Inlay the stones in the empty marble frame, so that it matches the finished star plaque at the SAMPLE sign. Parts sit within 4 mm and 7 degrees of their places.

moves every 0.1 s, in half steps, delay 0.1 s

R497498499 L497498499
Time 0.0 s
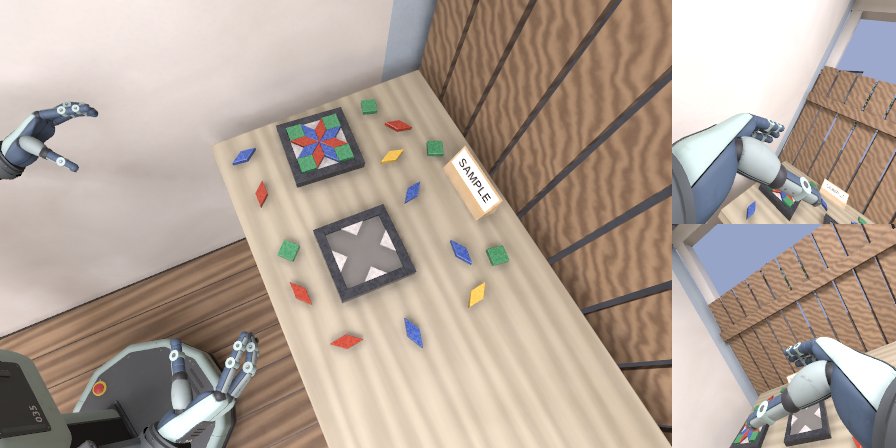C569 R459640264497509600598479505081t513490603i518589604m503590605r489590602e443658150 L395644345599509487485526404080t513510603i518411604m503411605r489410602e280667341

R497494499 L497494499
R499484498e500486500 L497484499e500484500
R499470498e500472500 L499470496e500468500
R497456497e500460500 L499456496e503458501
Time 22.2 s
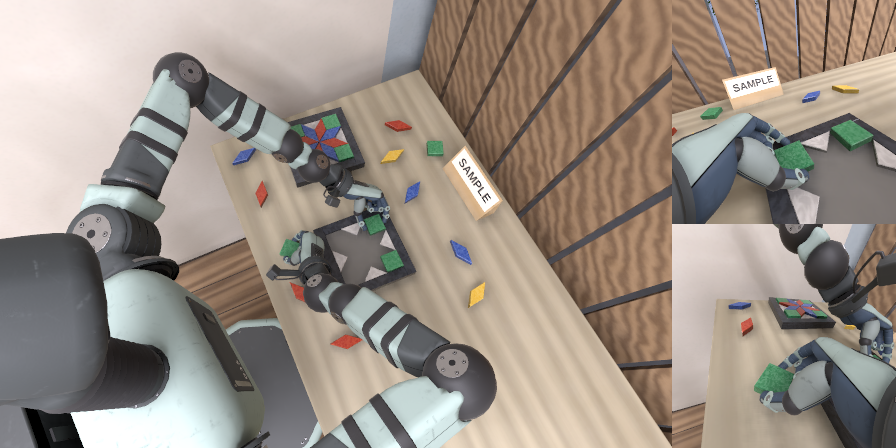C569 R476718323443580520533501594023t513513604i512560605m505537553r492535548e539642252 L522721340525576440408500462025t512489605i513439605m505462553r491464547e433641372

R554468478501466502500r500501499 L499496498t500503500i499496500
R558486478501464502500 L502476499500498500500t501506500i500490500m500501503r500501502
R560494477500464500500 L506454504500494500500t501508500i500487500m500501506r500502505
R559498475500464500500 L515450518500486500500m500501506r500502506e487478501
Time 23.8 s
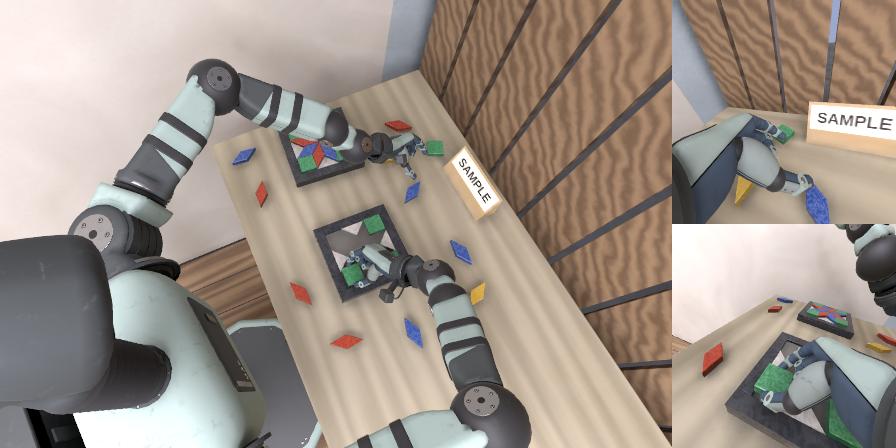C569 R509717308444580478464500593023t513514604i512560605m505537553r492536547e544636240 L549712375560576474460500408039t513496605i513425605m505464562r492466555e448639367

L546498560500460500500e569526461
L545498556500462500500
L540500549502464499500
L529504536502472499500
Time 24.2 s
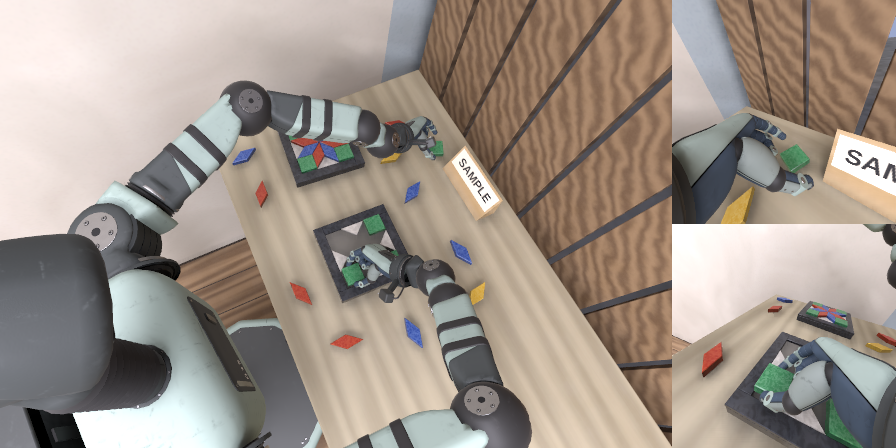C569 R509718309444580478464500593023t513514604i512560605m505537553r492536547e544636240 L560712389565575492487500401039t513496605i513425605m505464562r492466555e460644360

L515514522500482500500
L506530511
L501542502
R497500499 L497540499
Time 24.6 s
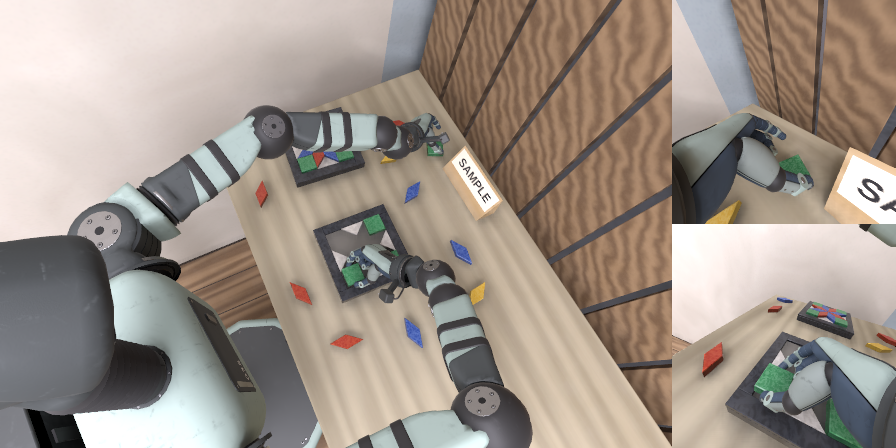C569 R509717308444580478464500593023t513514604i512560605m505537553r492536547e544636240 L563717393566575499499500400039t513496605i513425605m505464562r492466555e469650352

L495528498
L497514497
hold
hold
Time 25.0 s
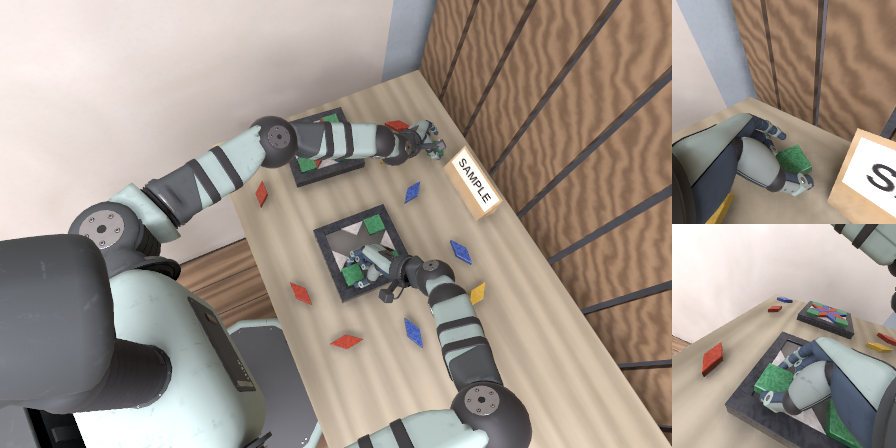C569 R509718309444580478464500593023t513514604i512560605m505537553r492536547e544636240 L563722393566575499498500400039t513496605i513425605m505464562r492466555e470655350

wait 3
L495496498
L493496498
hold
hold
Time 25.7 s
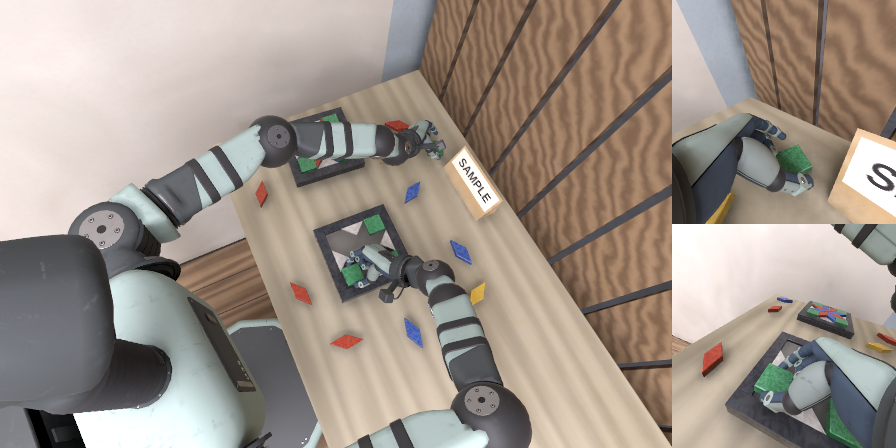C569 R509718308444580478464500593023t513514604i512560605m505537553r492536547e544636240 L563722393566575499498500400039t513496605i513425605m505464562r492466555e470655351

hold
R500500500
hold
R497498499
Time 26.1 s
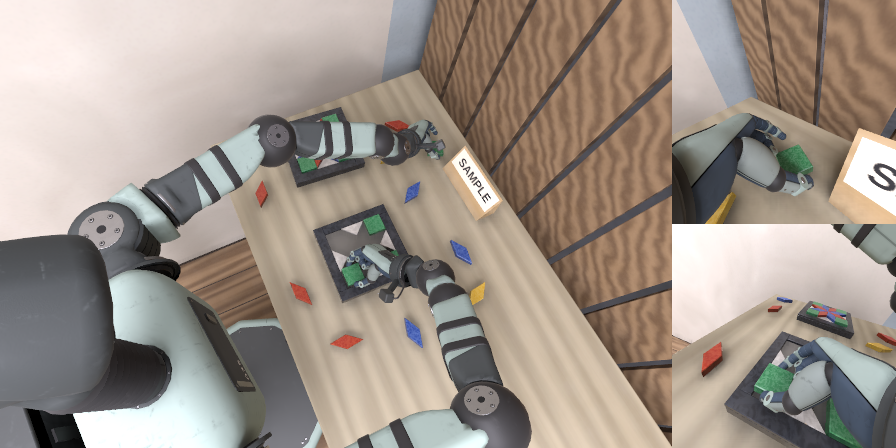C569 R510718309444580478464500593023t513514604i512560605m505537553r492536547e544636240 L563722393566575499498500400039t513496605i513425605m505464562r492466555e470655351

hold
hold
hold
R499500496 L497506499t500498500i500503500
R499504496499500498500 L497514497502498499500t500495500i500506500
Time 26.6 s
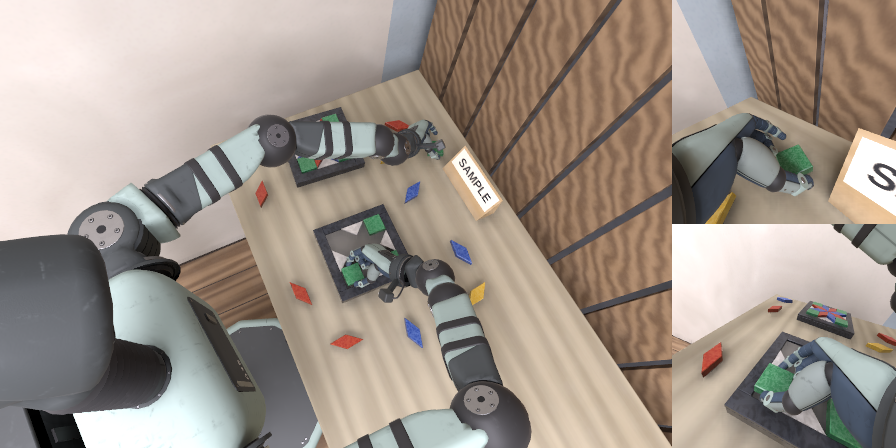C569 R509718309444580478464500593023t513514604i512560605m505537553r492536547e544636240 L563722394566575499498500400039t513496605i513425605m505464562r492466555e470655351

R499508496 L497518497t500491500i500510500
R497510499 L497512497t500490500i500511500
R497508499 L497506499t500491500i500507500
R497504497 L497500497t500493500i500504500
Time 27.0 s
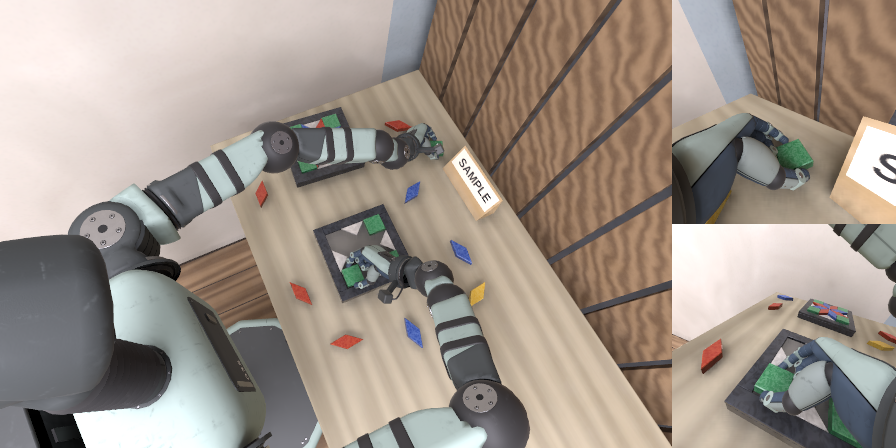C569 R509720308444580477464501593023t513514604i512560605m505537553r492536547e544637241 L563725394566575500499501400025t513487605i513436606m505464562r492466555e471658349

Lt500502500
R498500494 Lt500499499i500507499m500500499r500500499
Lt500494499i501511498m500500497r500500498
Lt500490498i501511498r500500497
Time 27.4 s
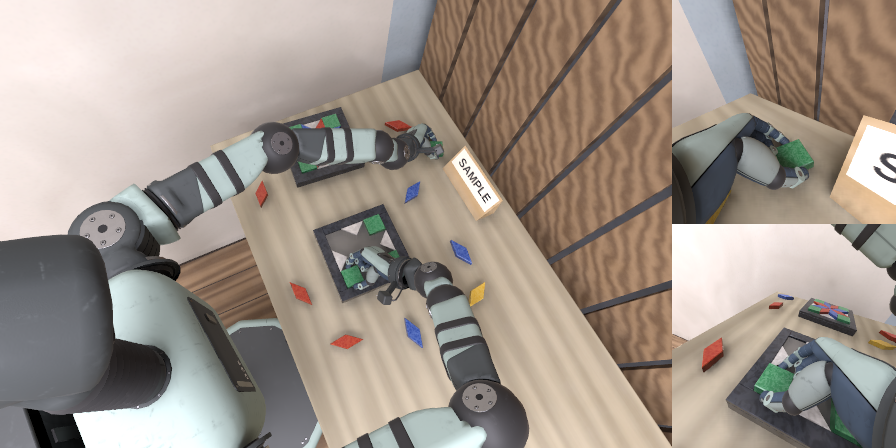C569 R509720308444580477464501593023t513514604i512560605m505537553r492536547e544637241 L563725394566575500499501400023t513487605i513438605m505464562r492466555e471658349

R497498499 Lm500500497
Lt500487498i501511498m500500497r500500498
Lr500500498
Lt501488498m500500497r500500498
hold
Lm500500497r500500498
Rt500509499i501491498 L497496499
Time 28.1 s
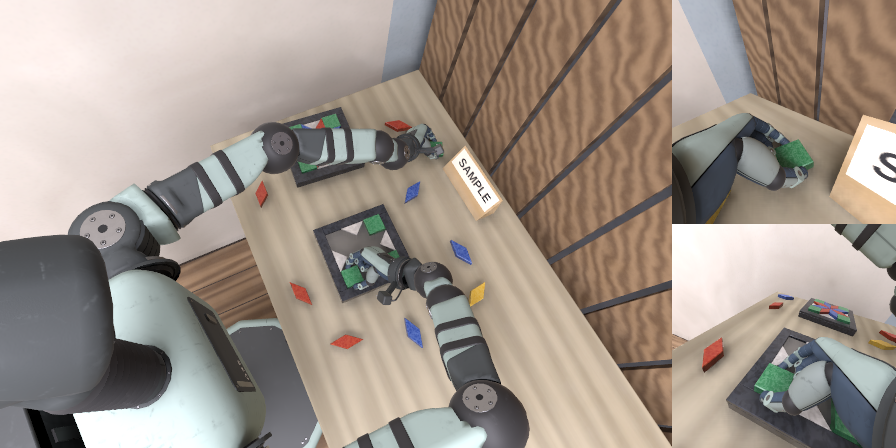C569 R509720308444580477464501593023t513514604i512560605m505537553r492536547e544637241 L563725393566575500499501400022t513486604i512439605m505464556r492466550e471658349

Rt500503500i500497500 L497484499
Rt500499500i500501500 L494468496m500499499r500499498
R499500498 L488444490500504500500
Rt500499500i500501500 L480428482500510500500
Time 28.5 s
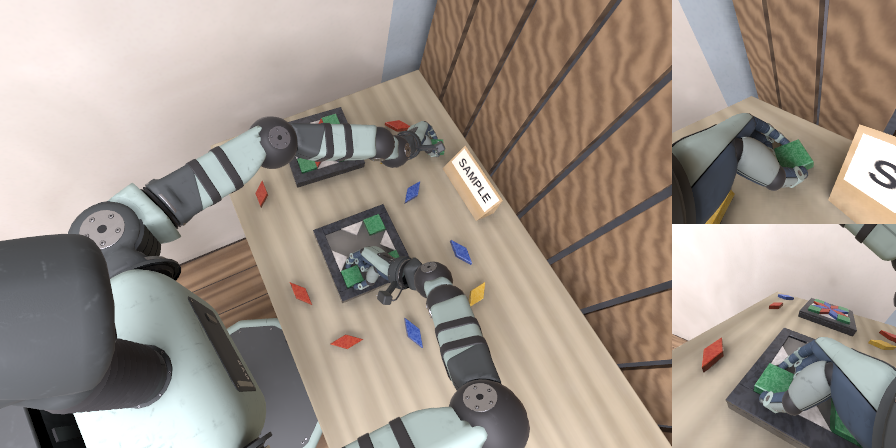C569 R509720308444580477464501593025t513512604i512562605m505537553r492536547e544637241 L563722393566575500499501400022t513486604i512439605m505463554r492466548e470656350

Rt500499500 L464436467500520500500
R497494497t499497500i500503500 L447460450500528500500i502512497m500499499r500499499
R501476497500502500500t499494500i500507500m500499503r500499502 L435480437500534500500
R509458501502504499500t500495500i501507500m500500505r500499504 L431492432500536500500e421480545
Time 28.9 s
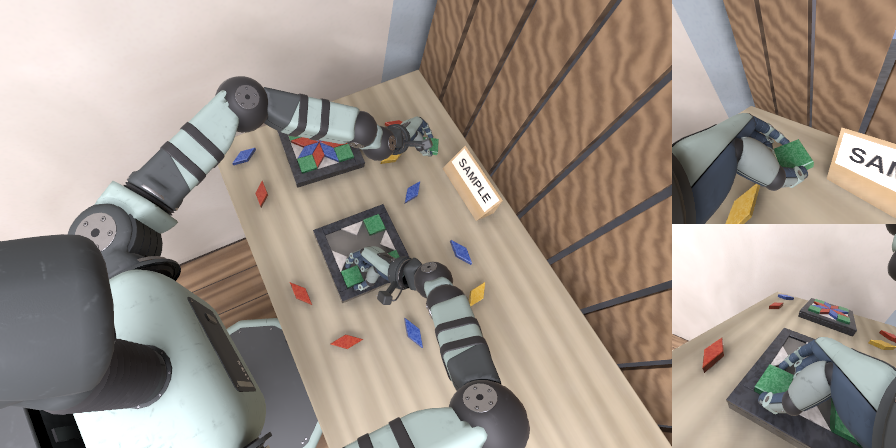C569 R509720308444580477464501593027t513511604i512564605m505537553r492536547e544637241 L554711385565575490483501401023t513486604i513439605m505462553r492465547e459643361

R530454506502512499500t500499500i501504500m500499506r500498505 L431498430500538500500e422488538
R552464508501522502500m500500505r500499505 L431498430500540500500
R573480511499530503500t500502500m500500504r500500504 L433498431500538500500
R584492513499534503500m500500503r500500503 L433500429498538501500
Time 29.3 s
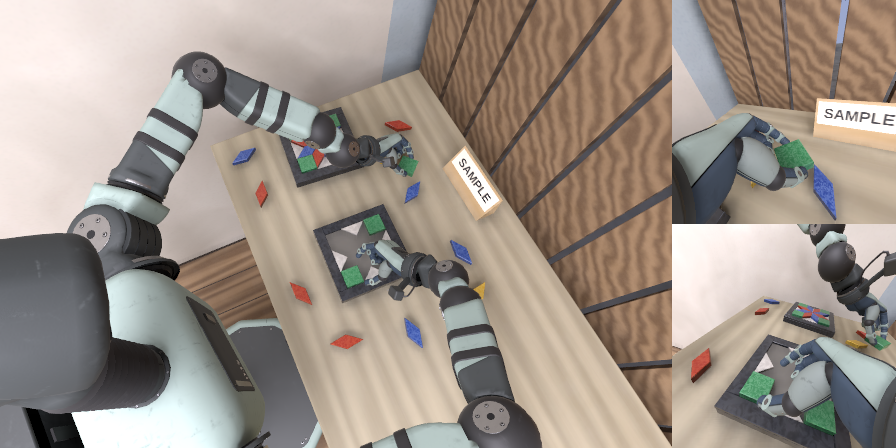C569 R517711310442580484475500597032t513508604i513570605m505536560r492534553e545632236 L539710370560575473458501409023t513486604i513439605m505462552r492465547e442638369

R589498515501536504500 L433500431498538501500
R590500517501538504500m500500501 L431500432500540500500
R589500515501538502500 L433498431500538500500
R589498515500538500500 L431498430500538500500
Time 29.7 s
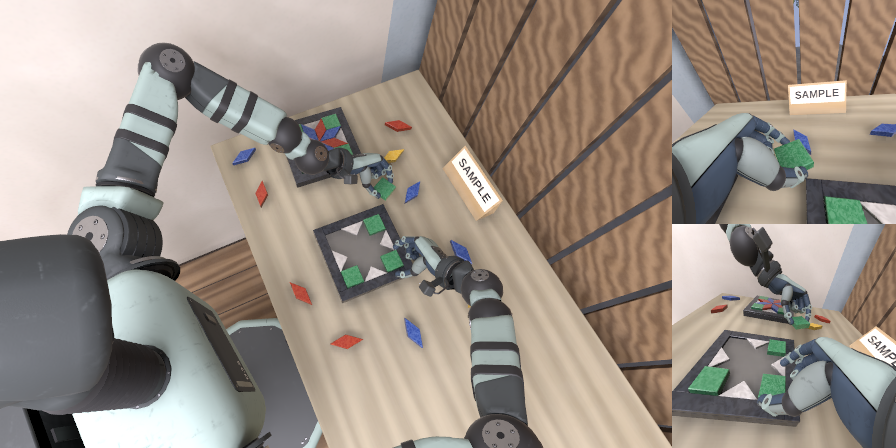C569 R536711314438578500501500600031t513509604i513569605m505536562r492534555e547636231 L525711356550576457435500424023t513486604i513439605m505462552r492465547e428637373

R589498515501538502500 L431498430500538500500e444512504
R587498516501538502500 L433498431500538500500
R587500516501538502500 L436500432500538500500
R585498517501536502500 L439502435500536500500
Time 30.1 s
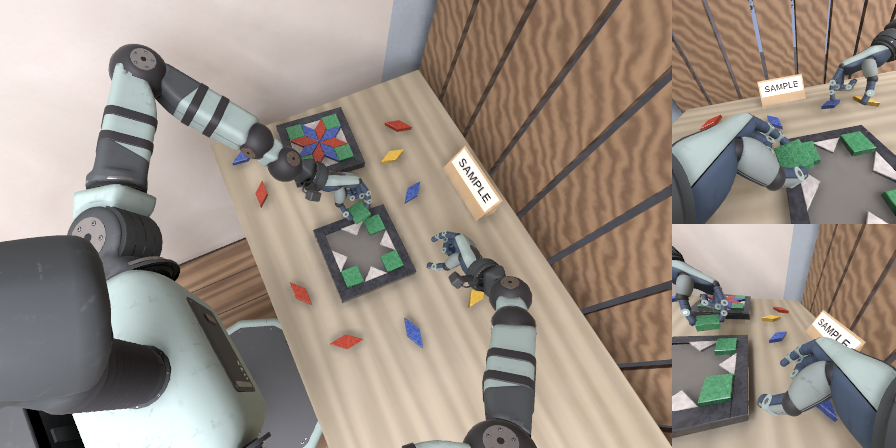C569 R555711319439577517528501596031t513509604i513569605m505536562r492534555e548641229 L511710341537576446417500445023t513486604i513439605m505462552r492465547e416638374

R578500513501534502500 L448514447500528500500
R564500512501530502500 L464526460500520500500
R543510507500520500500 L479532478498512501500
R525520503502510499500 L492530490
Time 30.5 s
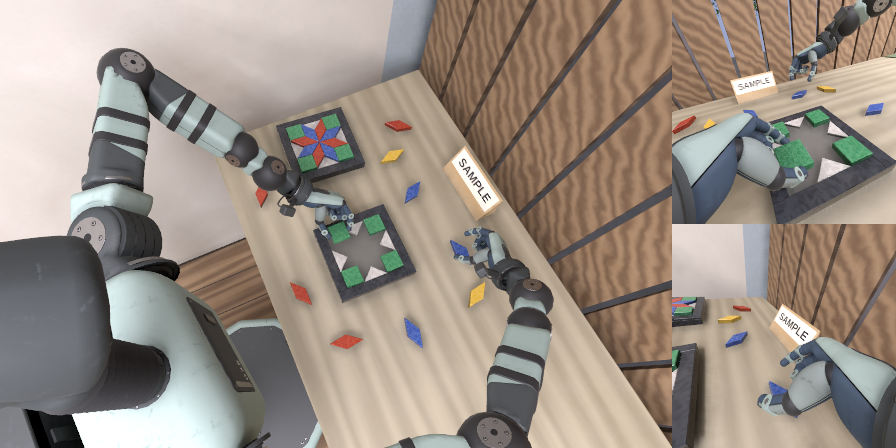C569 R571711322443576531549501587031t513509604i513569605m505536562r492534555e548645231 L501714331526575440408501461023t513486604i513439605m505462552r492465547e410640373

R509536501502504499500 L499518496
R499544498
R497538497
R499524496 L497498499
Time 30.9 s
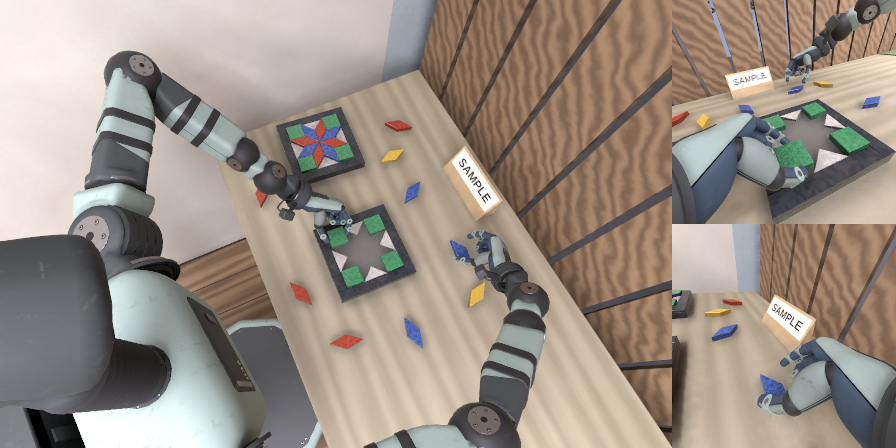C569 R573720323444576533552501586031t513509604i513569605m505536562r492534555e547651234 L501718330525575439407500462023t513486604i513439605m505462552r492465547e412642374

R497512497
hold
hold
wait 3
R499496496 L501498497
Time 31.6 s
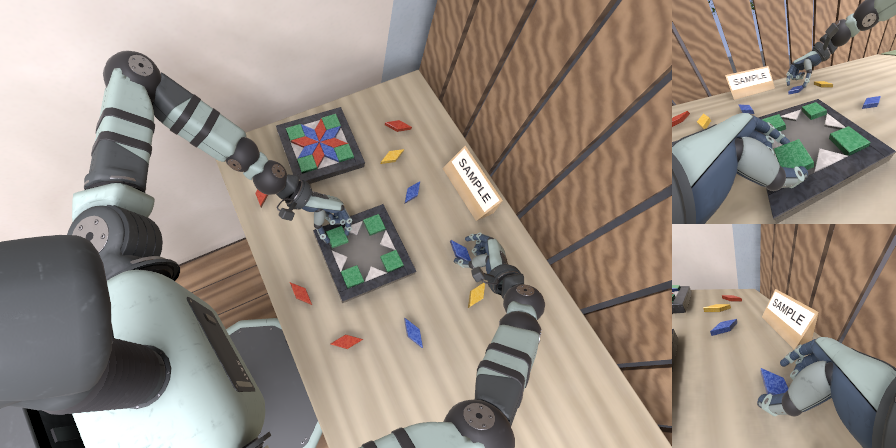C569 R573722323445576533552501586031t513509604i513569605m505536562r492534555e546654235 L500718331525575439408500462023t513486604i513439605m505462552r492465547e411642374

hold
hold
L499500498
Lt502489499r500499500
hold
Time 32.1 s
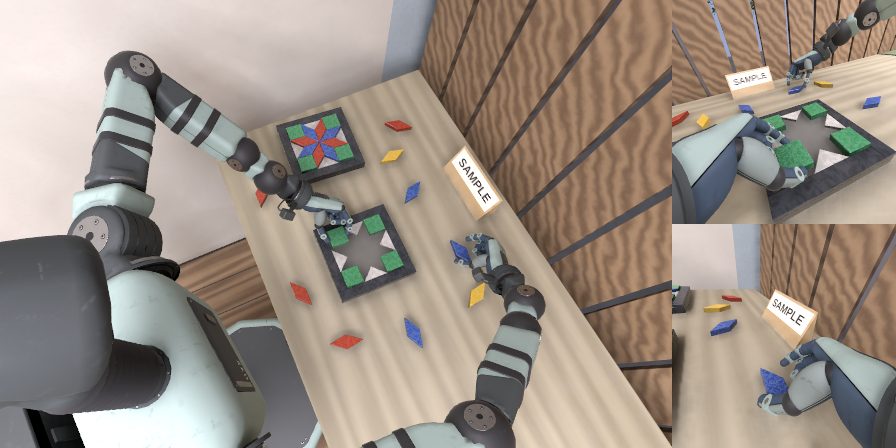C569 R573722323445576533552501586031t513509604i513569605m505536562r492534555e546654234 L501718331525575439408500462023t513486604i513439605m505462552r492464547e412642374

hold
Lt501487498i500511498
hold
hold
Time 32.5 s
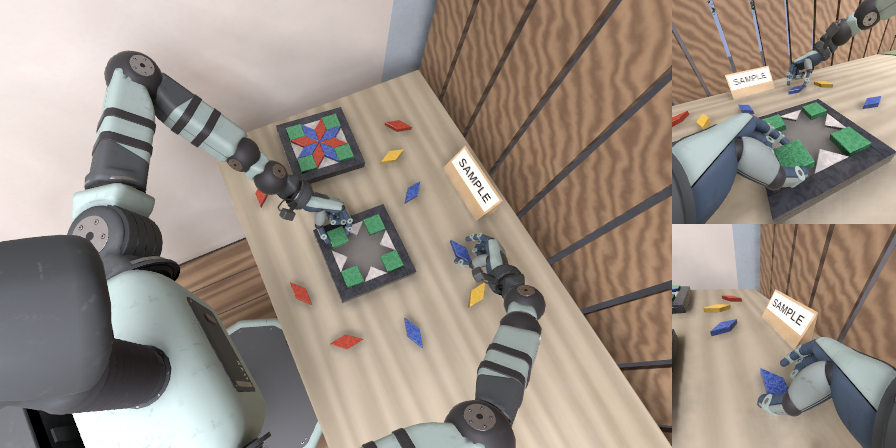C569 R573722323445576533552501586031t513509604i513569605m505536562r492534555e546654234 L501718331525575439408500462023t514486605i512439605m505462552r491464547e412642374

R499506498t500504500i500497500 L497500497
R499516498499502498500t500507500i500493500 L497504497501502502500
R499518496t500510500i500490500 L497508499
R499514496t500511500i500489500 L499510498
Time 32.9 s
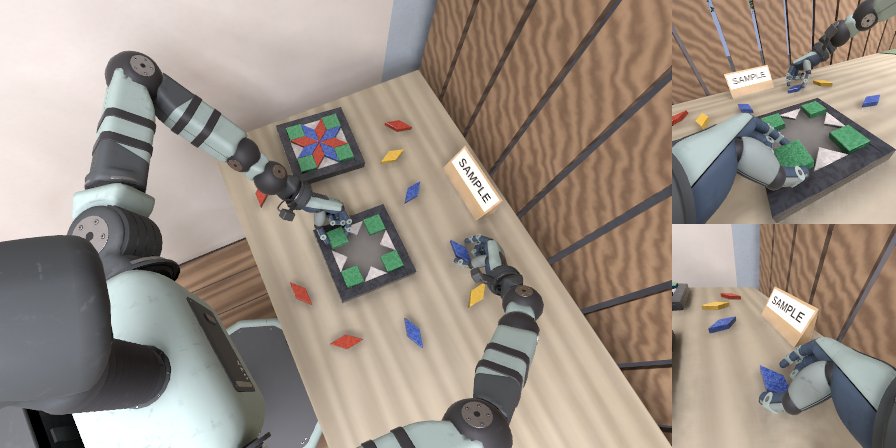C569 R573724323445577533552501585025t513513604i513565606m505536562r492534555e546655235 L500719330524575439407499463023t514486605i512439605m505462552r491464547e412642374

Rt500501500i500498500 L499510498
Rt500505499i500493499m500500499r500500499
Rt500510498i501489497m500500497r500500497 L497500499
Rt501512498i502488497 L496500500
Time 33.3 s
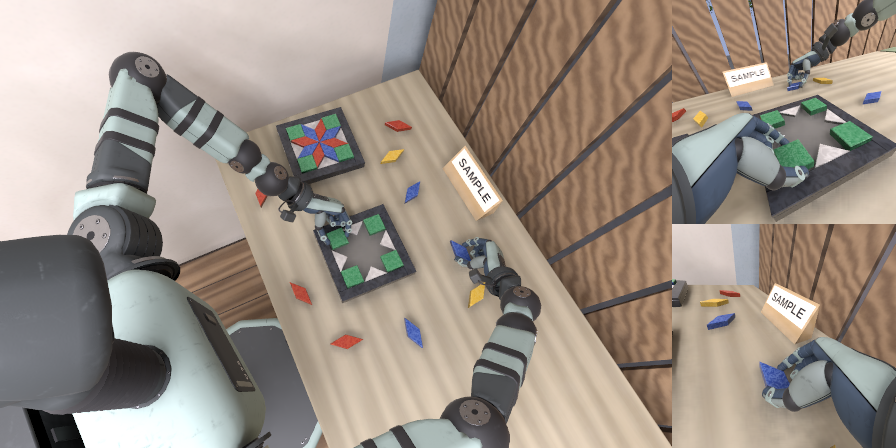C569 R573726323445577533552501585015t513520604i513558605m505536562r492534555e546657235 L500720331524575439407499463023t514486605i512439605m505462552r491464547e413643374

Rt501511498m500500497 L496498500
Ri501490497m500500497r500500498 Lt499488498i502512498
Rr500500498
Rm500500497r500500498
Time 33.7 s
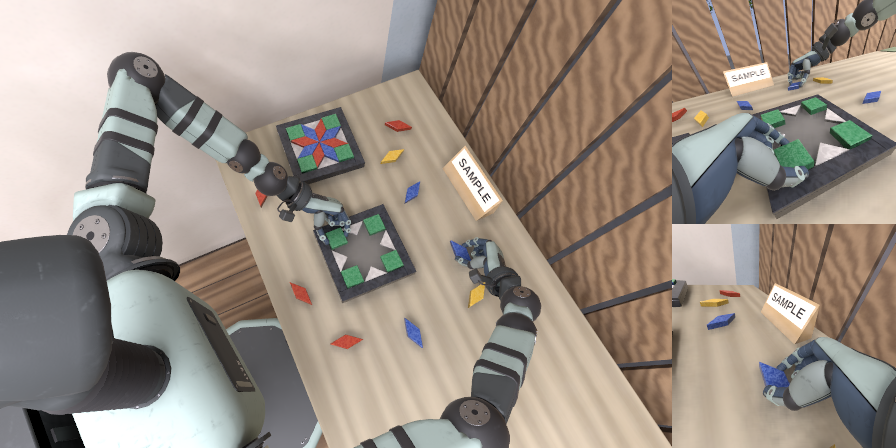C569 R573726323445577533552501585013t513521604i513556605m505536558r492534552e546657235 L500720331524575439407499463023t513486604i512439605m505462552r491464547e413643374

Rt501511497r500500498
hold
Rm500500498r500501498
hold
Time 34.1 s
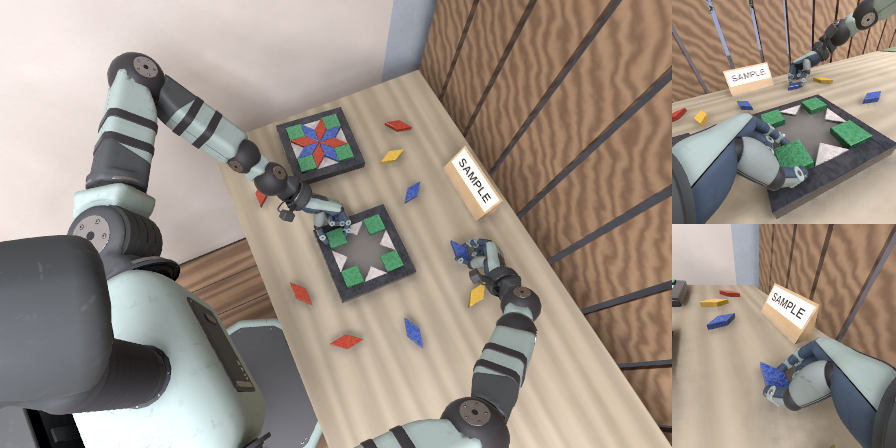C569 R573726323445577533552501585013t513521604i513556605m506536555r492534549e546657235 L500720331524575439407499463023t512486604i512439605m505462552r491464547e413643374

R497496497 Lt500491499i501509499
R493486498m500501499r500501499 L499500498t500497500i500503500
R485470499 Lt500501500i500499500
R464448501500498500500e512458476
R441436501500494500500 L497502497i500499500
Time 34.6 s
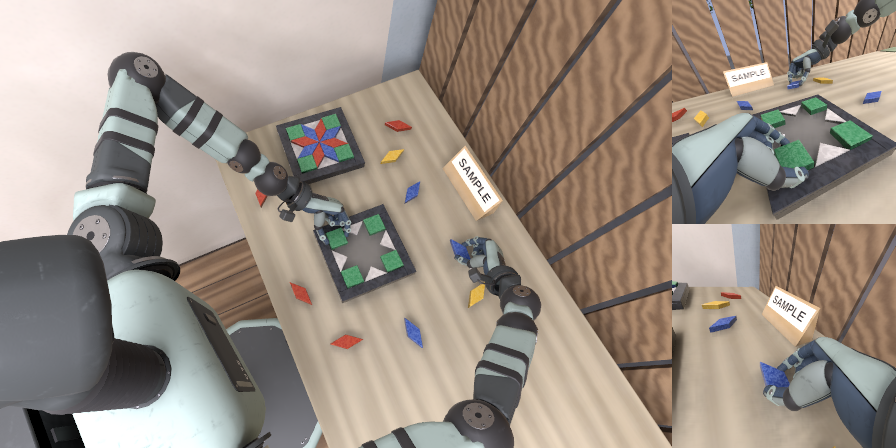C569 R572723323445577533552500585013t513521604i512556605m506537553r492535548e547654234 L500720331524575439407499463024t513487605i512438606m505462552r491464547e413643374

R419446505500492500500 L497500497t499501500i500499500
R406470506500494500500 L497496499t499503500i500497500
R398486508500494500500 L496476501t499507500i500492499m500501503r500501502
R398494508501492502500 L491456505502502499500i501494500m500500505r500502505
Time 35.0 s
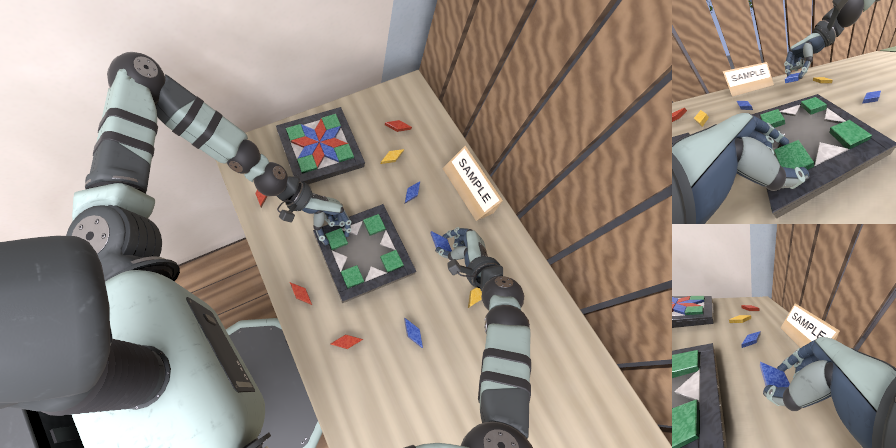C569 R556713324444577531549500587013t513521604i512556605m506537553r492535548e549643228 L500720331524575439407499463027t513488605i512436606m505462552r491464547e413643374

R400496508501492502500 L475454520508510499500t500502500m500500505r500502505
R400498508500492500500 L458462535515518501500t500499500m500500505r500502505
R400498508500492500500 L444478549521522499500i500501500m500501504r500501504
R400500508500492500500 L435490561525526499500m500501504r500500503
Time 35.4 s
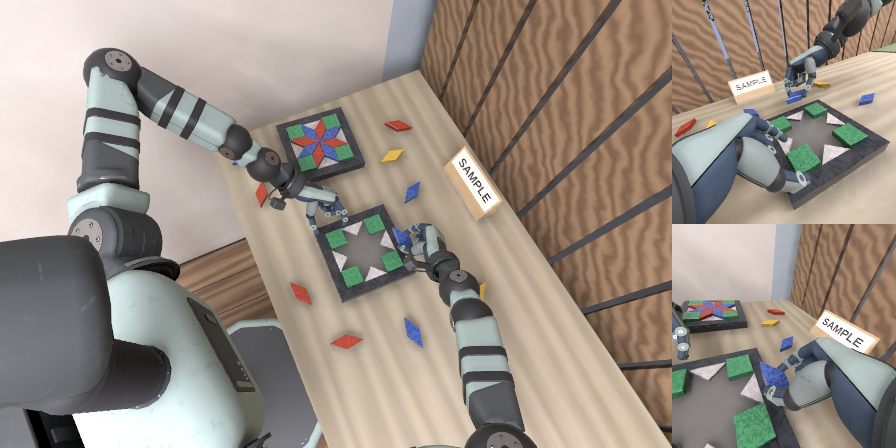C569 R535712326442577528544501590013t513521604i512556605m506537553r492535548e548640229 L495712335520579442405501469034t512492605i513430606m505462558r492466552e403639372

R407512508500494500500 L432496564525528499500
R417522506500494500500 L430498565525528499500r500500501
R437520503 L430498565526530501500
R461510500500496500500 L430498563526530501500t500499500
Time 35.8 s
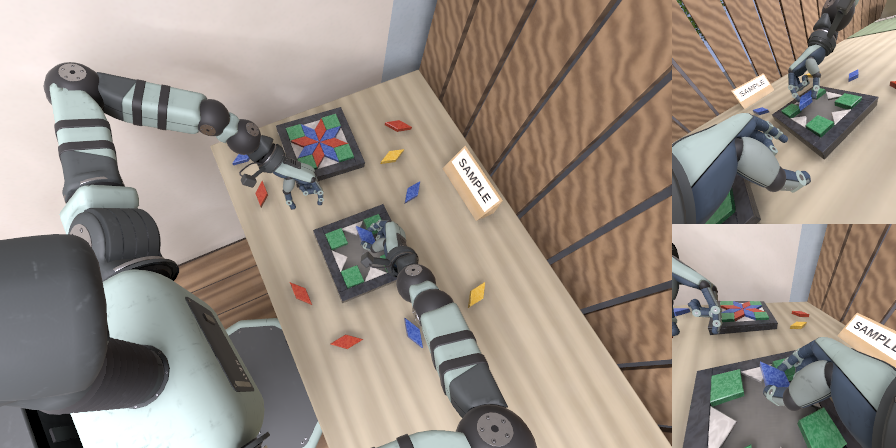C569 R516715328441577525540501592013t513521604i512556605m506537553r492535548e547640234 L481711349511588454401507488032t512491605i513431606m505463562r492466555e386644367

R482502498 L430496563526528501500
L430496563528528500500
L430496563528530500500
L429498566528530500500
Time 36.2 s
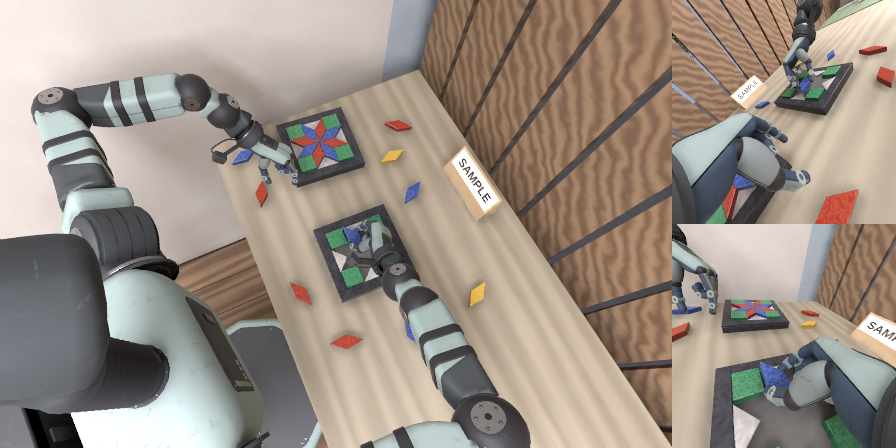C569 R510716329441577524538501592013t513521604i512556605m506537553r492535548e546641236 L466711363504595469401508511031t512491605i513431606m505463562r492466555e377652362

L430498565526528501500
L428498564526528501500
L433498560525526499500
L440500555523524500500
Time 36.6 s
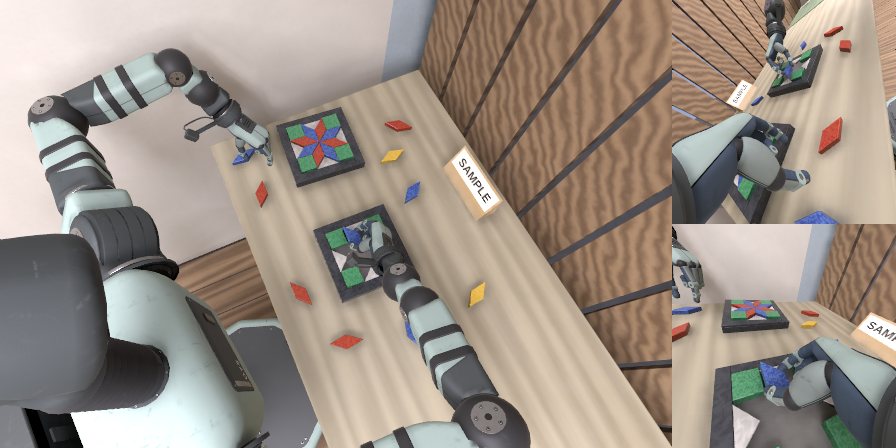C569 R510716329441577524538501592013t513521604i512556605m506537553r492535548e546641236 L451711377500599486405505532031t512491605i513431606m505463562r492466555e375655360

L455504540518518502500
L472512523511512502500
L486530509507506502500
L494542502
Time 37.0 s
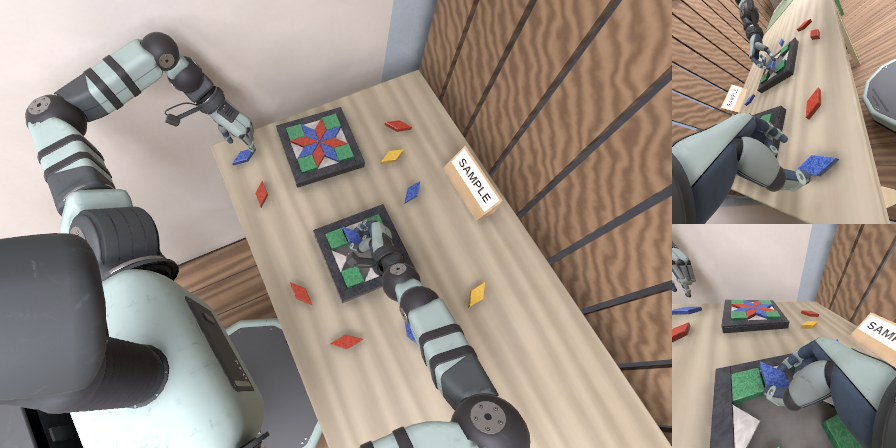C569 R510716329441577524538501592013t513521604i512556605m506537553r492535548e546641236 L442713387500600499411501545031t512491605i513431606m505463562r492466555e375654360

L497540499
L499528498
hold
hold
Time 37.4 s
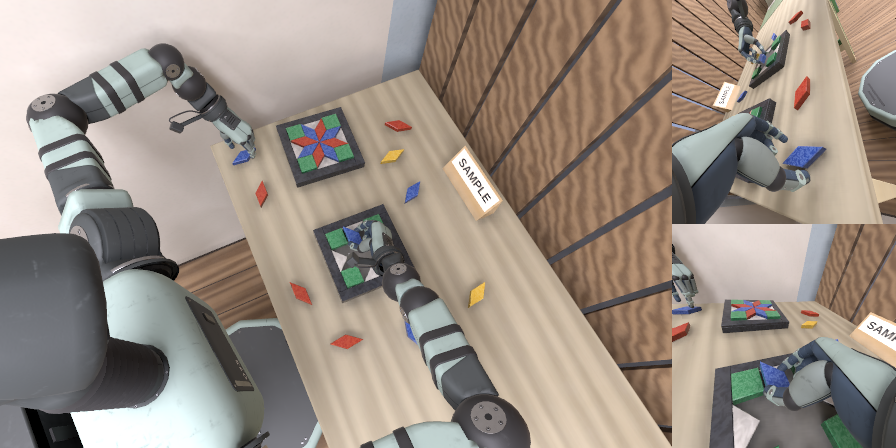C569 R511716329441577524538501592013t513521604i512556605m506537553r492535548e546641236 L441721388499600500411500546031t512491605i513431606m505463562r492466555e375654361

L499498496
hold
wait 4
R499502496502502499500 L499506496t500497500i500503500
R499508498501502497500 L499514496t500493500i500506500
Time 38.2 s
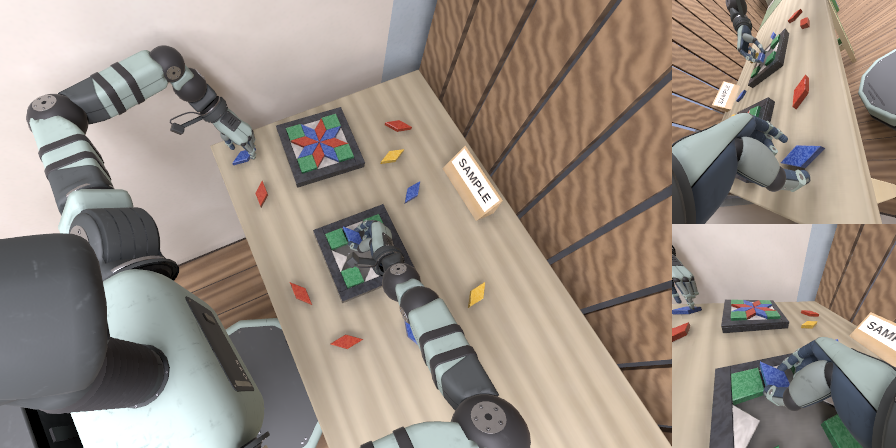C569 R511716329441577524538501592013t513521604i512556605m506537553r492535548e546641236 L441722388500600500411500546031t512491605i513431606m505463562r492466555e375654361

R501516497 L501516497t500490500i500509500
R499518498e500522504 L501514497t500489500i500511500
R499514498 L499508498500500500500t500499500i500503500
R499508498 Lt501494499i501508499m500500499r500500499
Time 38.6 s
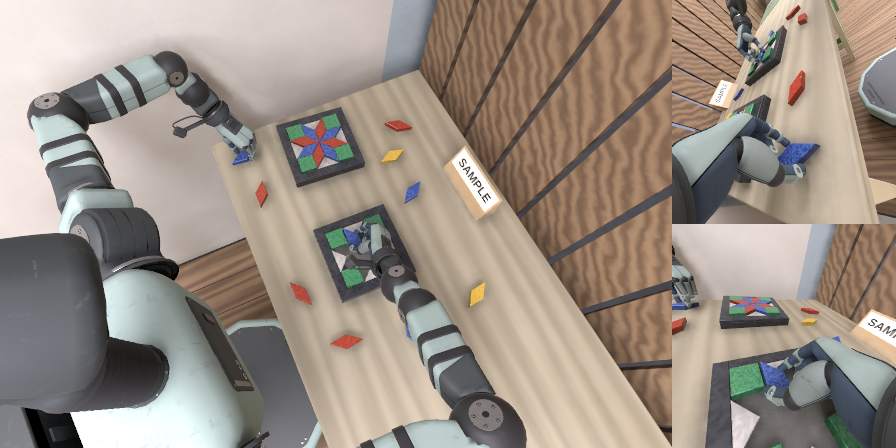C569 R510720329442577524539500592013t513521604i512556605m506537553r492535548e546643237 L441725388499600500411500546016t512481605i513441606m505463562r492466555e376653361

R496502501 Lt500499500i500502500m500500501r500500501
R493500503 Lt500496500i500501500
Lt500498499i500503499m500500501r500500501
R497498499 Lt501493499i501508498m500500498r500500498
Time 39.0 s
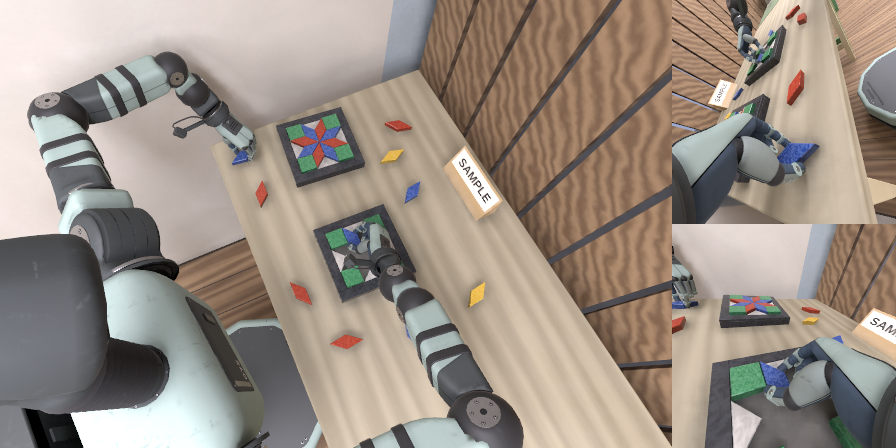C569 R510720329442577525539500592013t513521604i512556605m506537553r492535548e546645237 L441725388499600500411500546015t512480605i513442606m505463562r492467556e376653361

Lt501490497i502513496
Li501512497m500500497r500500497
Lt501489497m500500497
Lr500500498
